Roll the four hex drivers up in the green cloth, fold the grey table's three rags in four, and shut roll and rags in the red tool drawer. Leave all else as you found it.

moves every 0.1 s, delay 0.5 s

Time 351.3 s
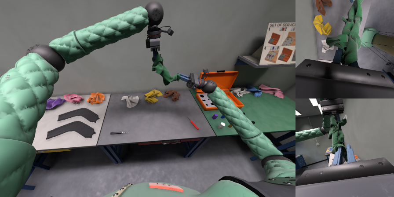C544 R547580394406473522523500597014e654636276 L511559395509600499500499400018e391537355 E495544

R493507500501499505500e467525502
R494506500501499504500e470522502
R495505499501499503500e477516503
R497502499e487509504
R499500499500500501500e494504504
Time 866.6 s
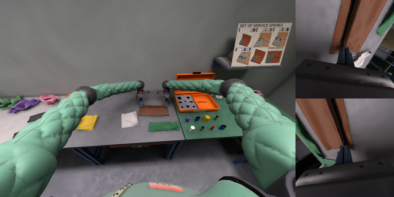C544 R547686417503587451508549587002e618580356 L483686417504582443506443418002e411590353 E495544

R500496499500500500522 L499495499500500500522
R500495500 L499494500
R499494502500500500519 L499494501500500500534
R499494504 L500494504
R499494506500500500507 L500494506500500500506
R499495508 L500495508
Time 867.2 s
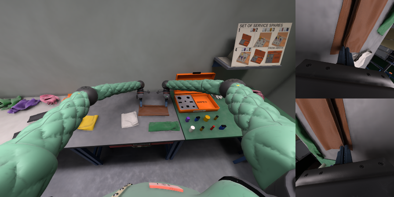C544 R547685418503587451508549587019e618580356 L483685417504582443506443418004e411590353 E495544

R499496510 L498496509
R499497510e478505509 L498497509
R499497509 L499497508
R499497505 L500498505
hold
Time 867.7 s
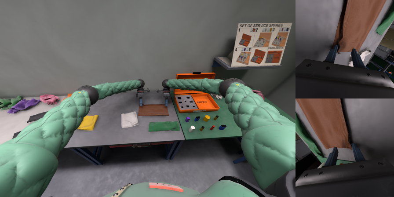C544 R547683422503587450508549587045e616580357 L483683421504582443506443418044e414589354 E495544

hold
hold
R499497499501501499500 L499497498
R499495498502503498500 L498495499502500500500
R499492497503506497500 L498493499503500500500
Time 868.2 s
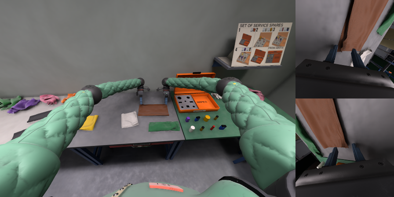C544 R547683425503587450508549587045e613579358 L483683424504582443506442418044e418589354 E495544

R498489495504509497500 L497490498505500500500
R498487494506511496500 L496487496506500500500e495491502
R499485494507513495500 L493485496507500500500e490490501
R498485494507513495500 L491485496507500501500
R498487494507513495500 L490487495506500500500
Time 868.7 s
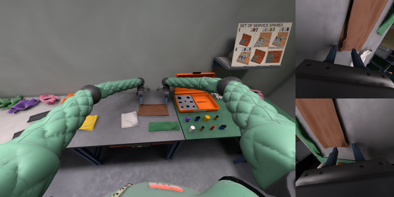C544 R547682424503588452513547587045e615578358 L483682424504583444506444417044e416588354 E495544

R499489494507514495500 L488487495506499500500
R499489494507514495500e504493499 L486488494507499500500
R500492494506513495500 L487489493507500501500
R499493493506513495500 L486488493507500501500
R500496493506514496500 L485488492506497501500
